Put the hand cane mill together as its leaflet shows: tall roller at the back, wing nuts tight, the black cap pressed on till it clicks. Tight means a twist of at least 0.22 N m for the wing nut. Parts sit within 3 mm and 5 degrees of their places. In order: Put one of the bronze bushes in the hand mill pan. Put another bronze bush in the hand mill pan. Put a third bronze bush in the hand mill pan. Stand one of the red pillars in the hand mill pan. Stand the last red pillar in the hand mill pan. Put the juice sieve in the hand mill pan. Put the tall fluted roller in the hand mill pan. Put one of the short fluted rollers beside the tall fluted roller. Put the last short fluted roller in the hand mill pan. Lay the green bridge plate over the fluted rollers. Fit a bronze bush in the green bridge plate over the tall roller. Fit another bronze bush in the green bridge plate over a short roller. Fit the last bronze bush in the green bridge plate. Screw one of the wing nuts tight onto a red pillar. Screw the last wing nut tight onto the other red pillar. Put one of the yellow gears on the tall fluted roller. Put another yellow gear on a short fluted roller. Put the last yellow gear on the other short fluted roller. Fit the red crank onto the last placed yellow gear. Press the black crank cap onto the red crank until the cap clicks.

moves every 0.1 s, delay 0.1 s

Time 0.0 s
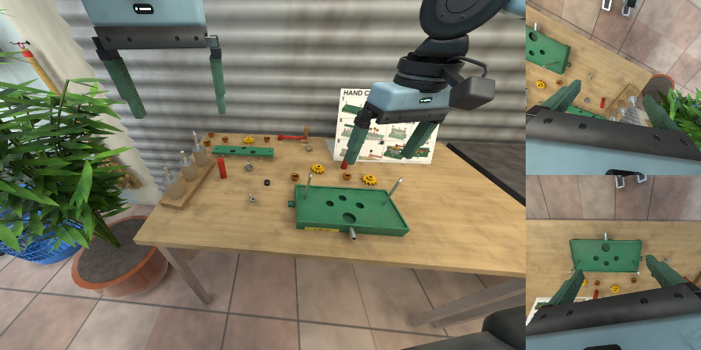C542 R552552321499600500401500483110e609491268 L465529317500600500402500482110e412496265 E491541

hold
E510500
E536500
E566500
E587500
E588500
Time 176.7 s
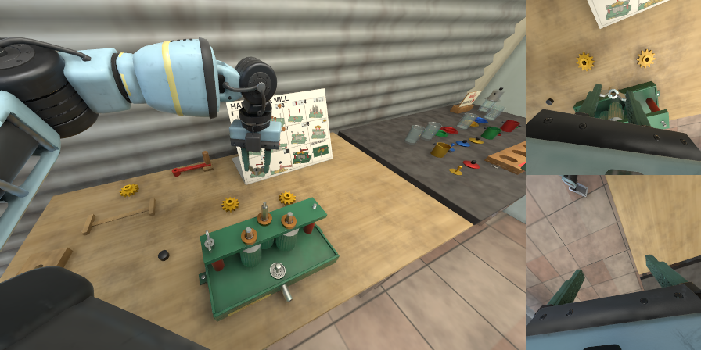C542 R607546292500600500475501597110e618494216 L498578338500600500599500490043e428518311 E517541

L546498461500497500500e537492497
L546498462500497499500e540494496
L545499464500497499500e539495494
L533504473e531497494
L520507484500499500500e519500496
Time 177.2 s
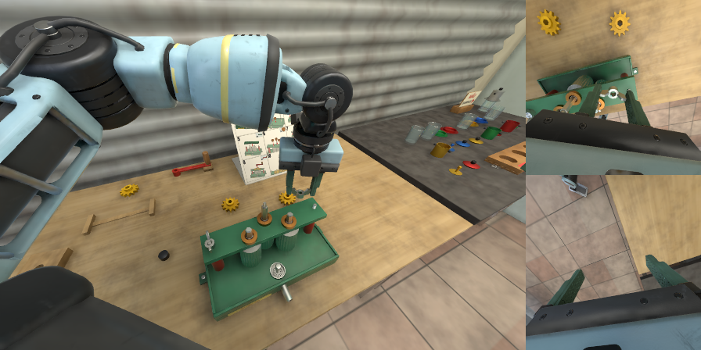C542 R607546293500600500475500597110e618494216 L523578318500600500600500495043e448514309 E517541

L509505493e508502499
hold
hold
hold
hold
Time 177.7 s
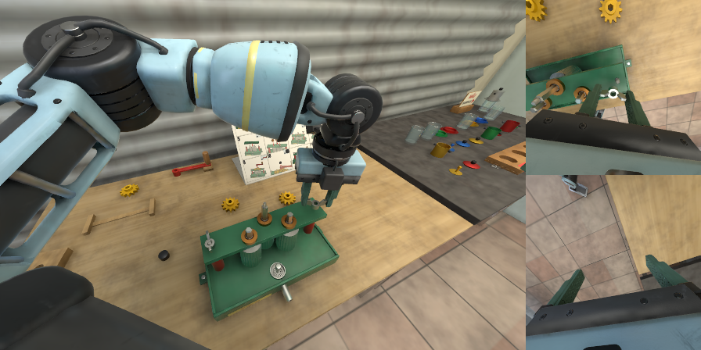C542 R607546293500600500475500597110e618494216 L526580315500600500600500496043e450515308 E517541

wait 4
L500500501
L501501503
L502502505
L503502505
L502502505
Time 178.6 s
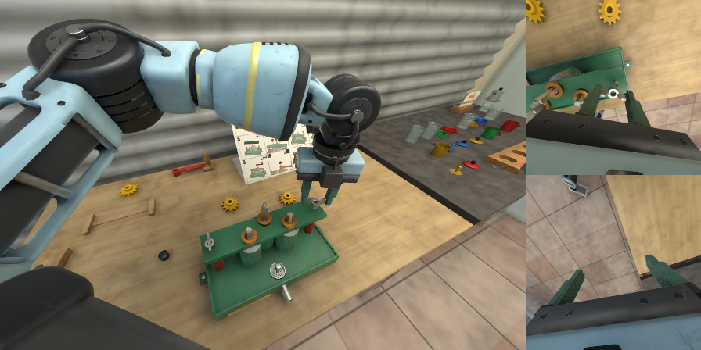C542 R607546293500600500475500597110e618494216 L527580317500600500600500496043e451516309 E517541

L502502505
L502502505
L501502503
L501503501
L501504500
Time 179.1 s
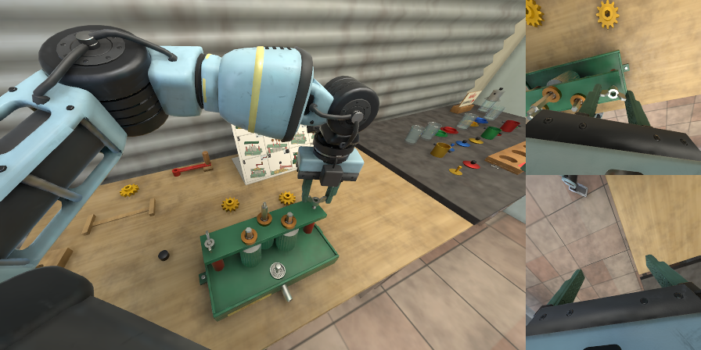C542 R607546293500600500475500597110e618494216 L528582319500600500600500496043e452517309 E517541

L500504500
L500504500
L500505500
L500506500
L500505500
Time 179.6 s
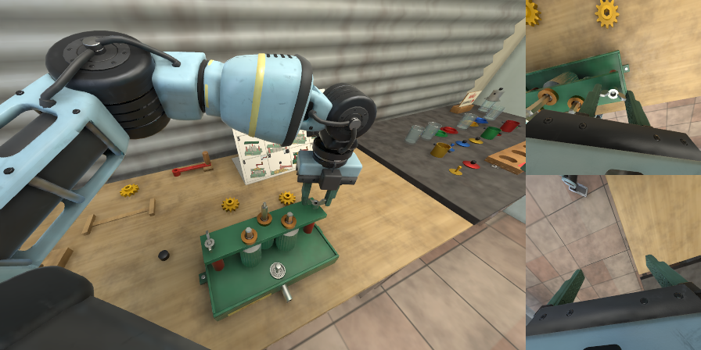C542 R607546293500600500475500597110e618494216 L528584319500600500600500496043e452518309 E517541

L500500500
hold
hold
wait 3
L499500500500523500500
L499500500500546500500
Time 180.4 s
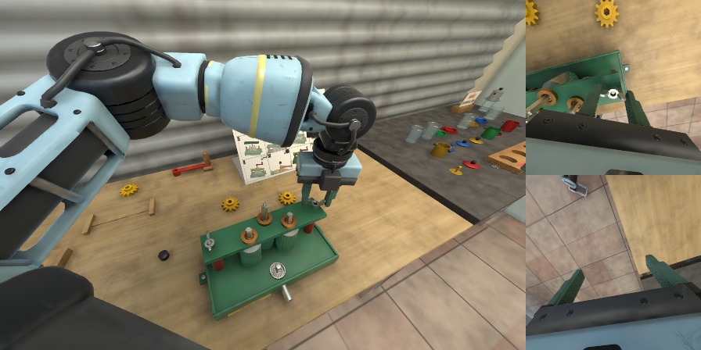C542 R607546293500600500475500597110e618494216 L528584318500600500598500482043e452519310 E517541

L499500500500554500500
L499500500500551500513
L498500501500531500500
L499500501500511500500
hold
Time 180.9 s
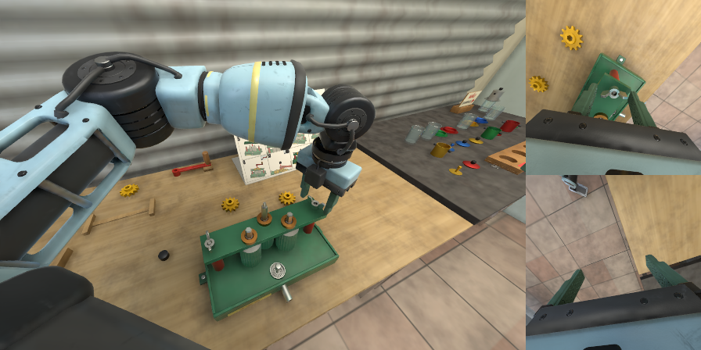C542 R607546293500600500475500597110e618494216 L528584319500600500565500424056e451523311 E517541

L503500500
L513498502
L524496502
L526497489
L521499473
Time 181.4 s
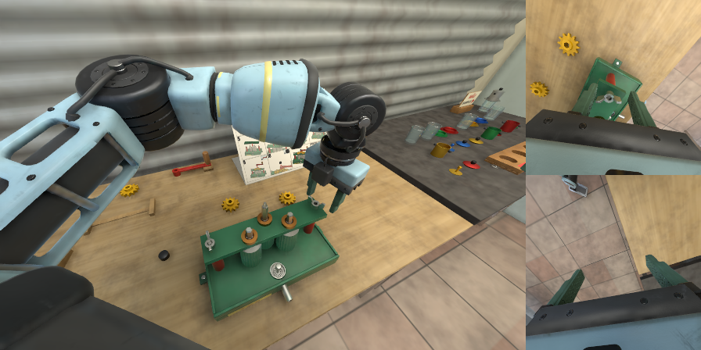C542 R607546293500600500475500597110e618494216 L536583317500600500564500423056e459524309 E517541

L504500468500500500500e505492496
L486500473e487489501
L474500489
L471500506
L482500522
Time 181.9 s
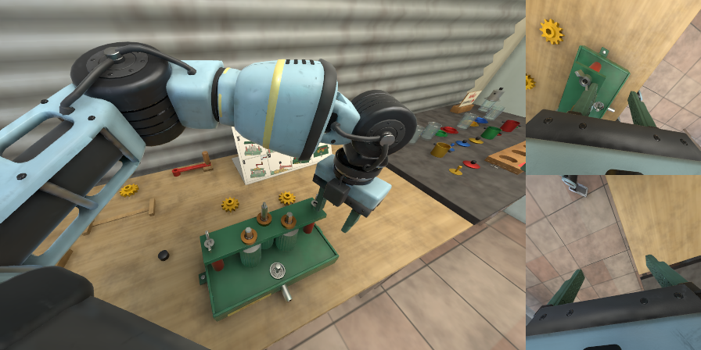C542 R607546293500600500475500597110e618494216 L531583308500600500564500423055e453520310 E517541

L497501530
L515501523
L528501509
L526500490
L515500475
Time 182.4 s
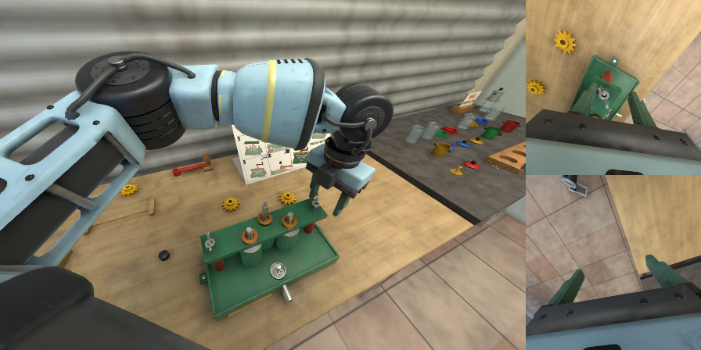C542 R607546293500600500475501597110e618494216 L537583315500600500564500423056e460523308 E517541

L496500471
L480500478
L472500497
L475500515
L490501526
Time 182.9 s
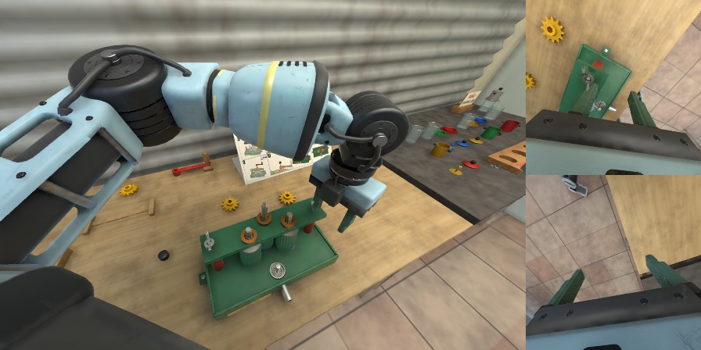C542 R607546293500600500475500597110e618494216 L530583309501600500564499423054e452521311 E517541

L507501529
L523500517
L530501499
L521501481e520496492
L505500471
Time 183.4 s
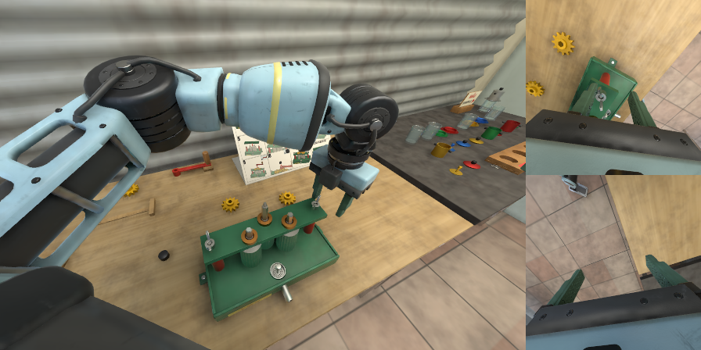C542 R607546293500600500475500597110e618494216 L538584314500600500564500423056e461523308 E517541

L487500475
L473500487
L473500507
L482500523
L499500529
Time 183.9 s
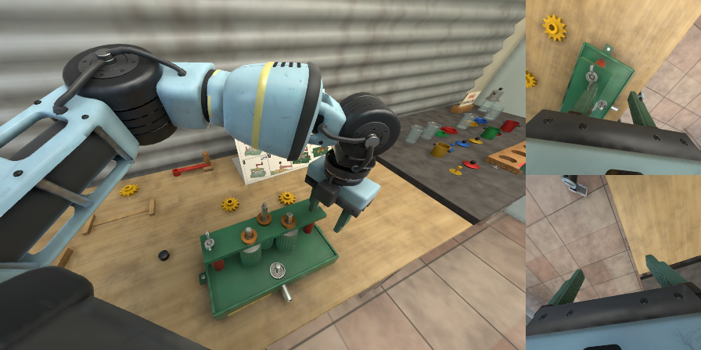C542 R607546293500600500475500597110e618494216 L528584311500600500564500423055e451522311 E517541

L517500524
L528501508
L528501489
L513500475
L495500470
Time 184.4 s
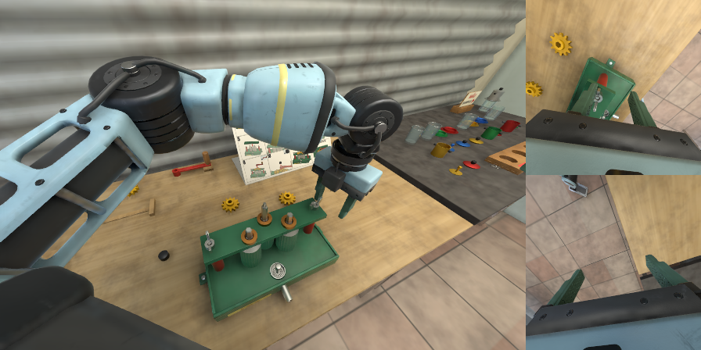C542 R607547293500600500475501597110e618494216 L538584312499600500564500423056e461523308 E517541

L479500481
L471500496e472492506
L477500516e477496505
L490500528e491505504
L509501527e510508500
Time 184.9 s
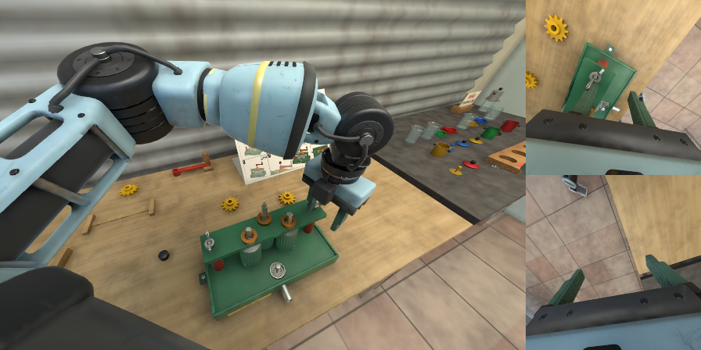C542 R607546293500600500475500597110e618494216 L529584311501600500564500423055e451522311 E517541

L521501519e522507496
L506502510e506502499
L484504504
L482502502
hold
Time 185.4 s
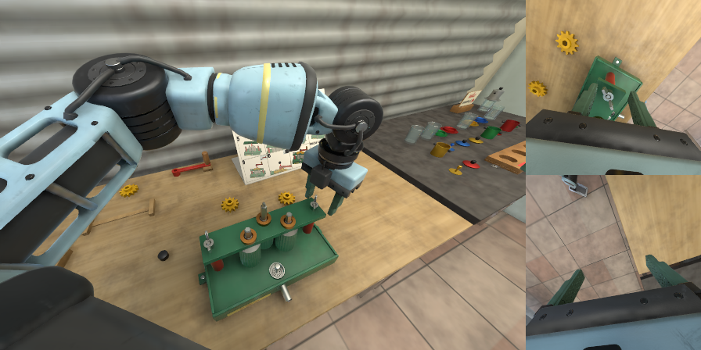C542 R607546293500600500475500597110e618494216 L528585319500600500564500423056e451523311 E517541

L500500500
hold
hold
hold
L500500500500500500473
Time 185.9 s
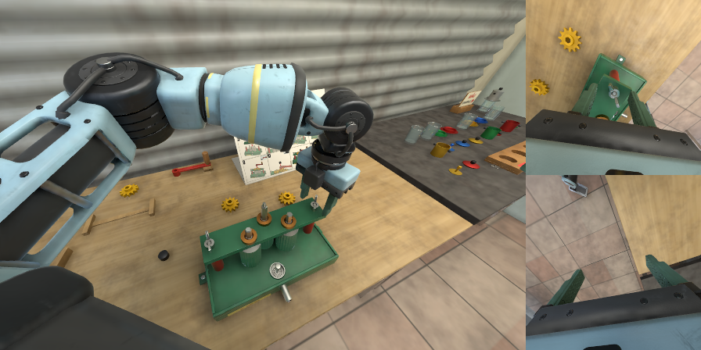C542 R607546293500600500475500597110e618494216 L528585318500600500564500423056e451523311 E517541

hold
hold
hold
L500500500500511500500
L500500500500532500500
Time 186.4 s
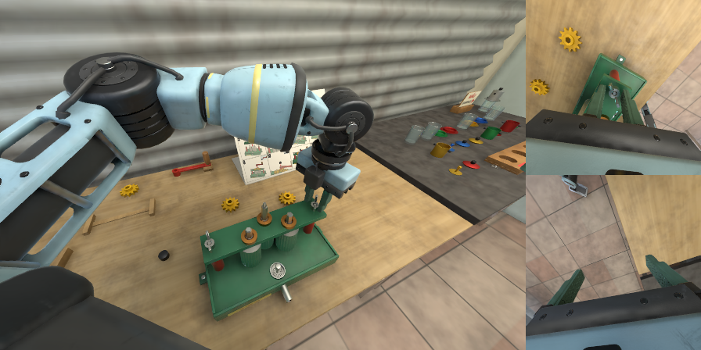C542 R607546293500600500475500597110e618494216 L528585318500600500562500422029e451523311 E517541

L500500500500546500500
L499500500500549500500
L499500500500550500500
L499500500500551501500
L499500501500550501500e500502500
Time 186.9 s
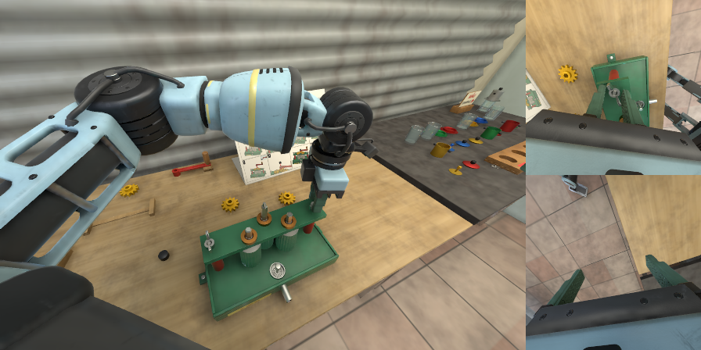C542 R607546293500600500475500597110e618494216 L528585318500600500480500402029e451528313 E517541

L500500501500550500500
L500500501500550500500
L500500501500550500500
L500500502501543500500
L500500502501532500497
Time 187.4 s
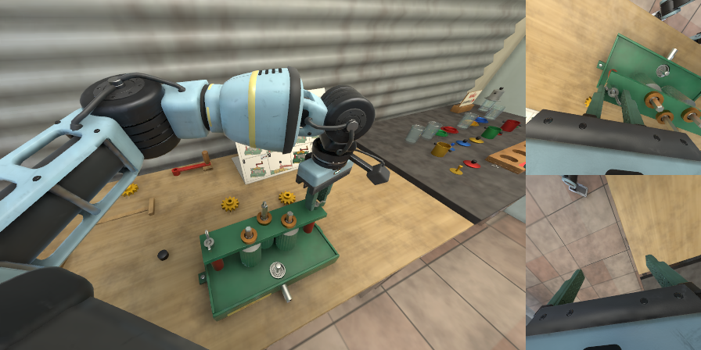C542 R607545292500600500475500597110e618494216 L528584318500600499409500458029e451530313 E517541

L500500502500519500509
L500500502500509500500
hold
hold
hold
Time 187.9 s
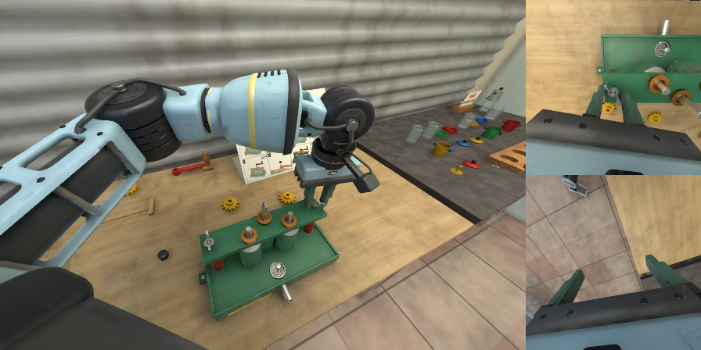C542 R607545292500600500475500597110e618494216 L528584318500600499402500480030e451530313 E517541

hold
L500500500500500500500
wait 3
L500500501501495500510
L500500502501490500508
L500500501500493500500
hold
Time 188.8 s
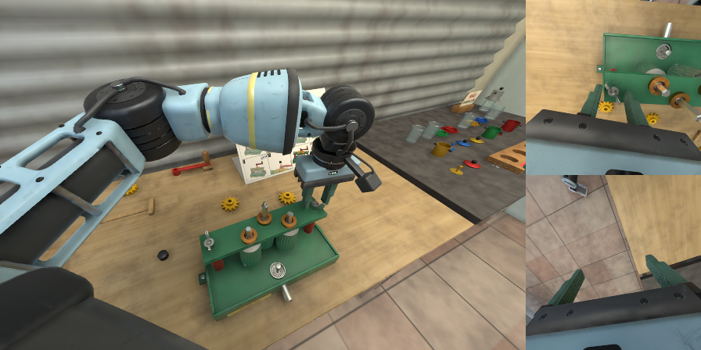C542 R607545292500600500475500597110e618494216 L528584318500600500404500471040e451530313 E517541

hold
hold
hold
hold
L500483500
L496467501500500500504
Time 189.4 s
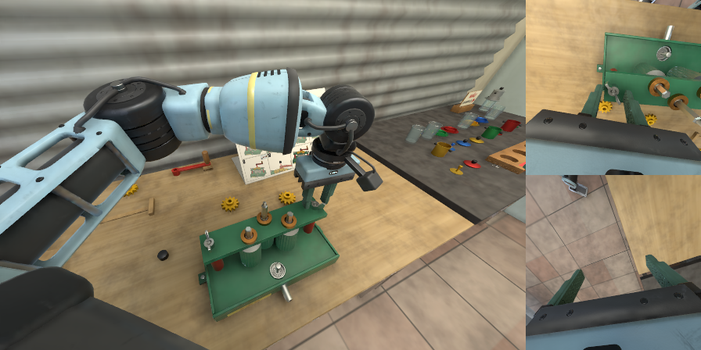C542 R607545292500600500475500597110e618494216 L528584318500600500404500471038e451529313 E517541

L479466506500499500500
L459476512500498500500
L447492516500498500500
L443506517500497500500e445504503
L442514517500497500500e444509500
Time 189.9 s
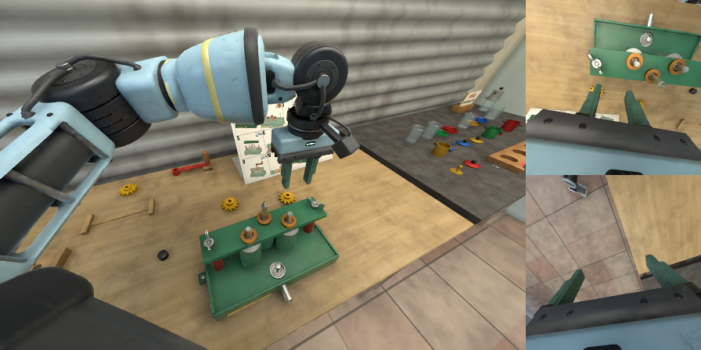C542 R607545292500600500475500597110e618494216 L509572323500600500405500469042e430525313 E517541

L443516516500497500500e445510496
L443517516499497501500
L444516516499497501500
L444517517500497500500
L443517517500497500500
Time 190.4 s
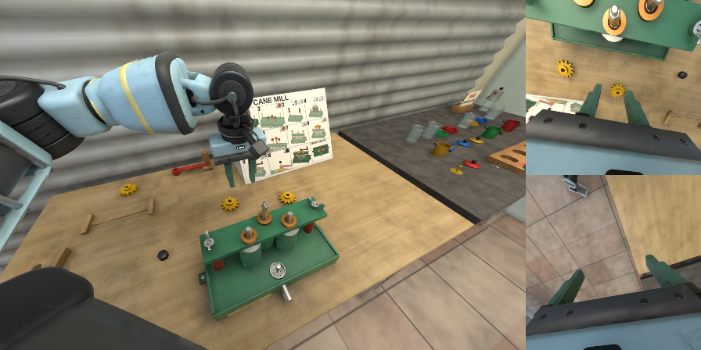C542 R607545292500600500475500597110e618494216 L474582333501600500407501462042e401533308 E517541

L443516516500497501500e457510480
L443516516500497501500e461509479
L444516517500498500500e465510478
L444517517500497500500
L443516517500497500500
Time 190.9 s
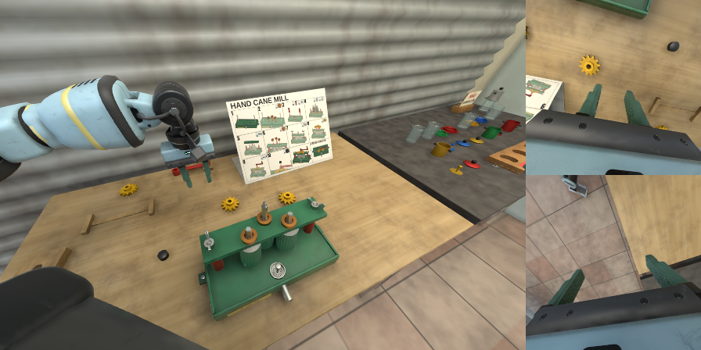C542 R607546292500600500475500597110e618494216 L442591341501600500410500457042e380539296 E517541

L443516516500497500500
L443516516500497501500
L444516517500497501500
L444516517500497500500
L444517516500497500500e488503486
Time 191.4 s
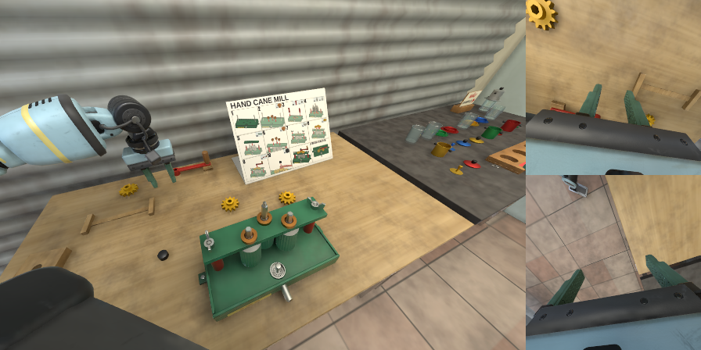C542 R607545292500600500475500597110e618494216 L411600350501600499412500453042e369544285 E517541

L443516516501497500500e492502491
L443516517501497501500e495503494
L444517517500497501500
L447516516500497500500
L460514512
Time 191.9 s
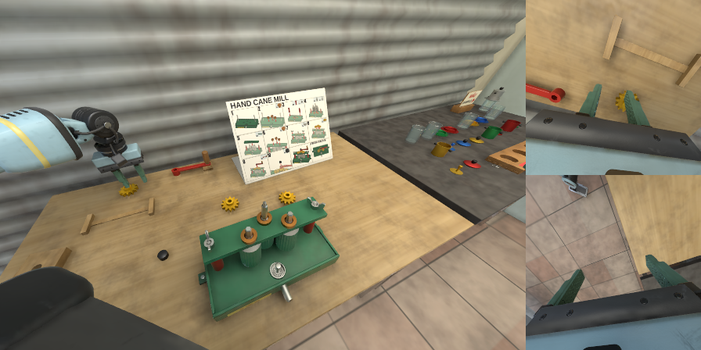C542 R607545292500600500475500597110e618494216 L382608357500600499415500448042e367546282 E517541

L475512508
L490507504
hold
L500500500
hold
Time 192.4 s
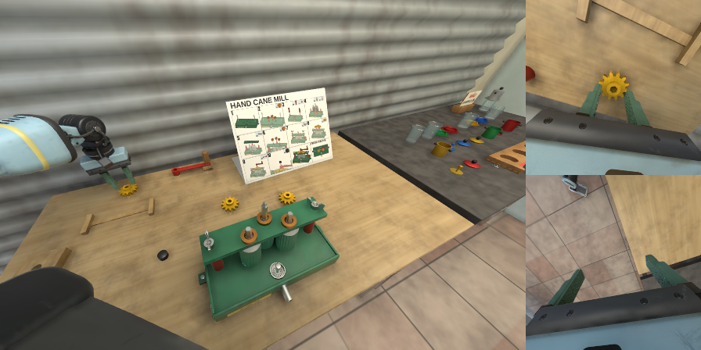C542 R607545292500600500475500597110e618494216 L372612360500600500415500447042e368547283 E517541

hold
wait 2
L501505499500499500500
L501510498
L501511498
L501509499
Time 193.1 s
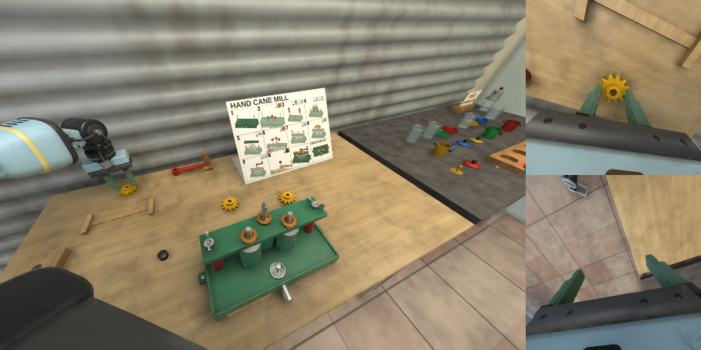C542 R607545292500600500475500597110e618494216 L373616359500600500415500447042e367548283 E517541

L500505500
hold
hold
L500500500500500500460
L500500500500500500460
L500500500500500500460
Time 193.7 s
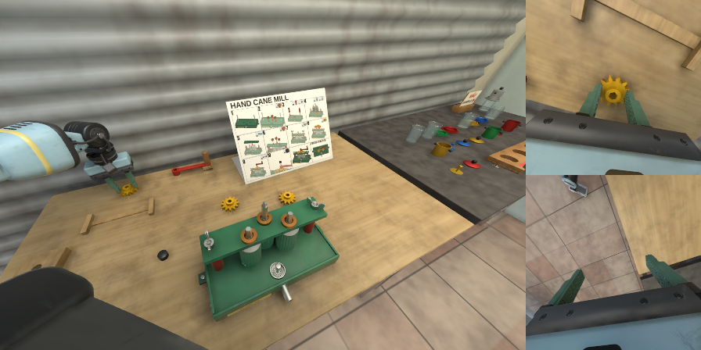C542 R607545292500600500475500597110e618494216 L373617359500600500415500447034e368548283 E517541

hold
hold
hold
L509488496
L520476492
L534473486
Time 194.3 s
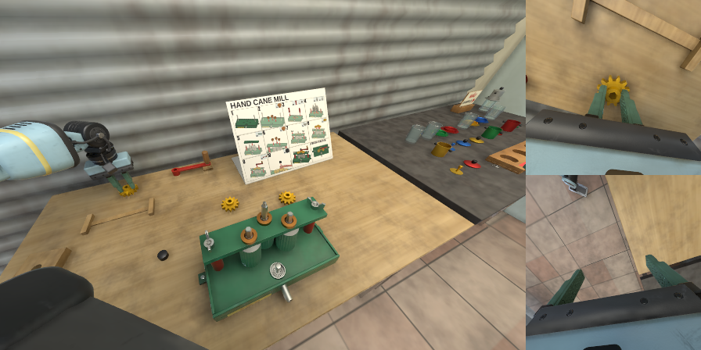C542 R607545292500600500475501597110e618494216 L376614358500600500415500447025e366547281 E517541

L546475480
L552476478500501500500
L552476478e500493501
L553477477e503491505
L553477477e506492508
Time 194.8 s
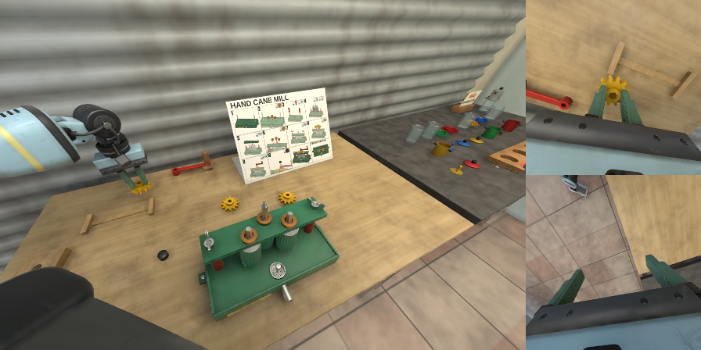C542 R607545292500600500475500597110e618494216 L402600348500600500415500447025e365544280 E517541

L552478477e509493512
L553478478e512492515
L553477478e516490518
L552477478e519489520
L553477478500501500500e523487522
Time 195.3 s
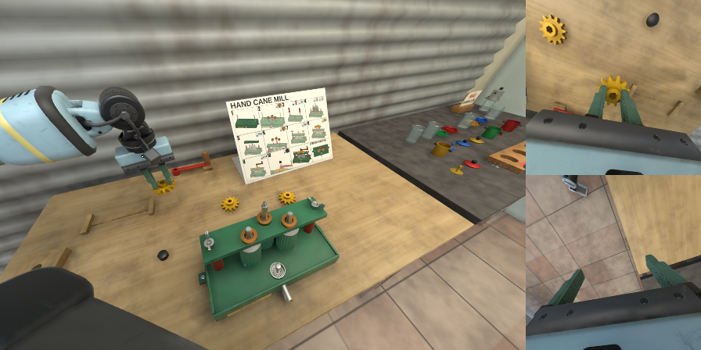C542 R607546292500600500475500597110e618494216 L434587335500600500415500447025e372539288 E517541

L553477478e527487524
L552477478e531485524
L552478478e534483523
L552478478e537483522
L552477478e540482520
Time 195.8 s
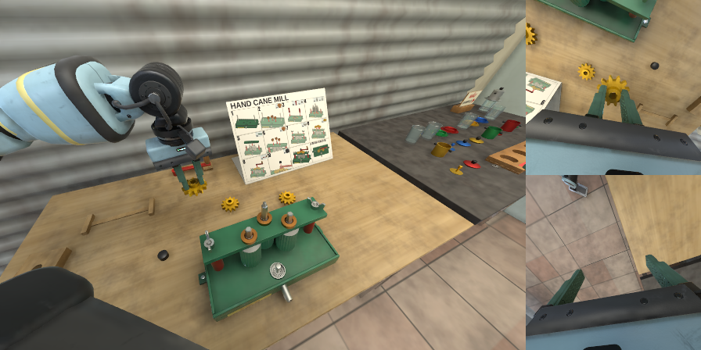C542 R607546292500600499475501597110e618494216 L460576324500600500415500448025e390530302 E517541

L552477478e544478517
L552478478
L552483478500501500500
L550490478
L538500484
